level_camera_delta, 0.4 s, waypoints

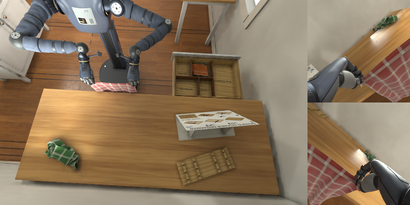R -411 894 437, 0 99 -17, 2 -17 -99, 0, tips 16 42 123, 21 57 125, 5 56 125, -12 52 122, -28 54 109. L -138 894 422, -2 98 -17, 12 17 98, 0, tips 14 -39 125, 21 -51 126, 4 -49 126, -12 -47 121, -27 -49 109. Base. Camera 1202, 1 95 30, 100 -1 0

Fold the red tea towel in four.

R501525439500500500500t501510496i499493497m500497498r500501500l500501500 L503525439500500500500t502480493i499512496m501505497r500500500l500500500 B500500500
